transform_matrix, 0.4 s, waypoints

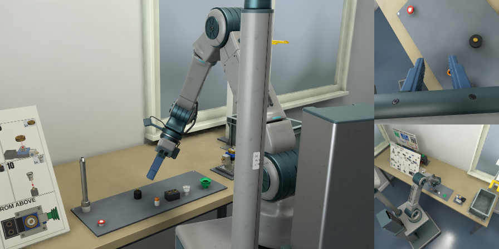R 437 218 105, -20 53 -82, 93 -16 -33, 36. Base. Camera -665 463 610, 91 -30 -29, -31 -95 1
matrix: 0.309 0.930 -0.199 0.437 0.832 -0.163 0.530 0.218 0.460 -0.329 -0.825 0.105; gripper: 0.036
base: 0.000 0.000 0.000

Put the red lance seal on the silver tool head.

matrix: -0.099 0.966 -0.240 0.389 0.707 0.238 0.666 0.324 0.700 -0.103 -0.707 0.082
